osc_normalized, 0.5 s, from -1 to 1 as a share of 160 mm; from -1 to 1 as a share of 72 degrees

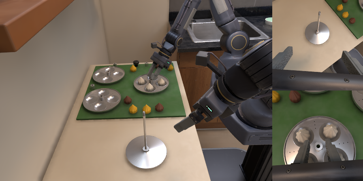R 468 -178 67, 55 32 -78, 50 -87 0, 34. L 382 370 283, 44 -36 -82, -64 -77 0, 110. Base. Camera 496 783 659, 5 -81 -58, -100 -2 -6

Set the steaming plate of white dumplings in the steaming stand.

[0.003, -0.003, -0.139, 0.000, 0.000, 0.000, 0.38, 0.000, 0.000, 0.000, 0.000, 0.000, 0.000, -1.00, 0.000, 0.000, 0.000]
